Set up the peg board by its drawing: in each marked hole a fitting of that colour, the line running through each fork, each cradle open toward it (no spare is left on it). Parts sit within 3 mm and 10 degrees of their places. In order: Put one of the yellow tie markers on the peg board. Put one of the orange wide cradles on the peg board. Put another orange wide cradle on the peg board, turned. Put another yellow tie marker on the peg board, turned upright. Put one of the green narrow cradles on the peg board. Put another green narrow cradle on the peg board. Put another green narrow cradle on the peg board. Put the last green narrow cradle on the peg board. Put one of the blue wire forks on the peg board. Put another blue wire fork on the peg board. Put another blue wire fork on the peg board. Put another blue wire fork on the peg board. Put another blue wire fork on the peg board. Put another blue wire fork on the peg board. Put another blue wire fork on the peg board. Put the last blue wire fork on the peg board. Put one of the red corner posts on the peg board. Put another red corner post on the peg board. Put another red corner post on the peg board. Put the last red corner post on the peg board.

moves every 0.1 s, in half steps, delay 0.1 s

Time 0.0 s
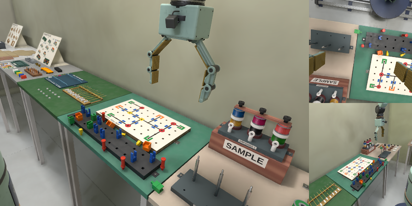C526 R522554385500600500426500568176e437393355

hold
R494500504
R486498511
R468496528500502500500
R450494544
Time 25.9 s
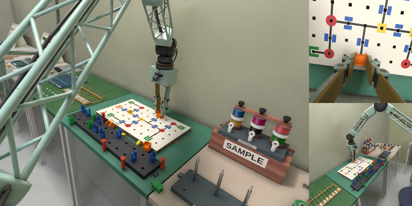C526 R519621481500600500427500568029e486463394

hold
hold
hold
hold
R500484500
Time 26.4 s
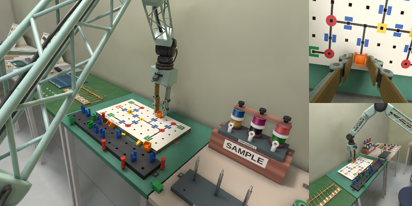C526 R519621481500600500427500568042e486463394

R500468500
R499452497
R497450488499498502500
R492464464499494502500
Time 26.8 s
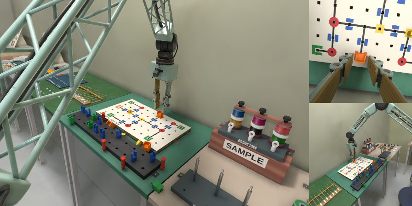C526 R518613480500600501426500568042e485458390

R486482437500490500500
R479498412498488499500
R475498398498486499500
R473498390497486501500
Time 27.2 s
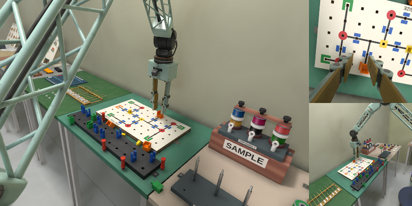C526 R515611463501600501421500561042e482447380

R474498389497486501500
R473500390497486501500
R473500390496486500500
R474500389495488502500
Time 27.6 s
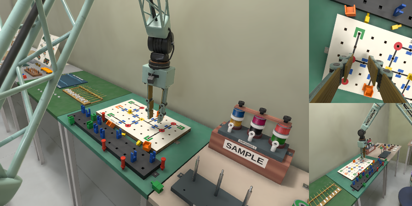C526 R509610440501600503415499553042e479436367

R474500389495488502500
R474502393495486502500
R475506402495486502500
R482508425495488502500
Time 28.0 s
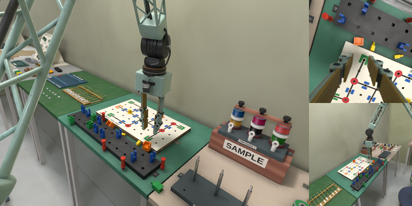C526 R504611420500600502411499545042e477430358

R490506452496492500500
R496506479
hold
R500500500
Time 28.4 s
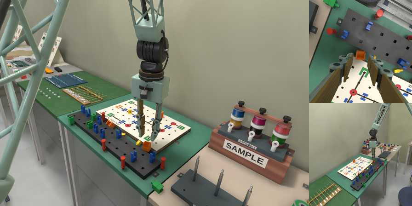C526 R502612411500600501409500541042e476427353

hold
R500502500
R500516500500498500500
R500530500
